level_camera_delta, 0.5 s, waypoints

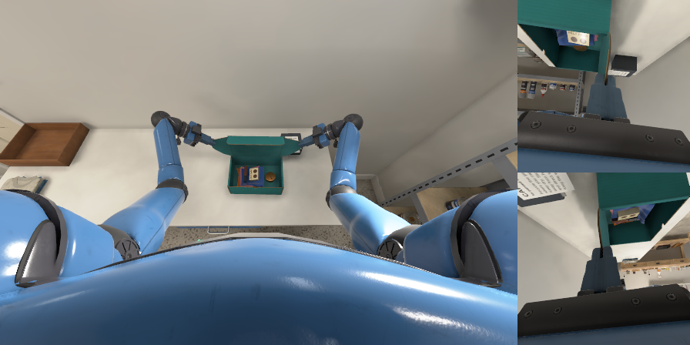R 204 668 495, -74 67 6, -2 6 -100, 2. L -220 668 503, 74 67 3, 2 -6 100, 3. Base. Head 0 63. Camera 897, 0 89 46, 100 0 0

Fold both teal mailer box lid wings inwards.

R498502482500526502502 L503502481500475498502
